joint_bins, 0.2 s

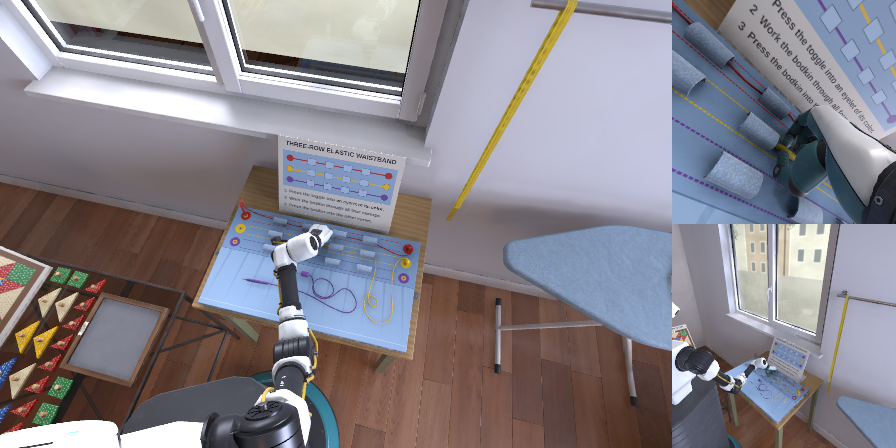R joints 25 6 64 -19 -58 28, 566 -346 -3, -6 -12 -99, 90 -44 0, 0, tips 18 36 105, 19 56 107, 6 43 71, -10 40 63, -21 39 57. Torso joints 359. Base. Camera 34 -292 1118, 47 -10 -88, -22 -98 -1

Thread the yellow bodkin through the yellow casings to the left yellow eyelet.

127 129 130 130 128 128 6 128 124 129 128 132 129 128 128 129 128 128 129 128 128 129 128 128 128 128
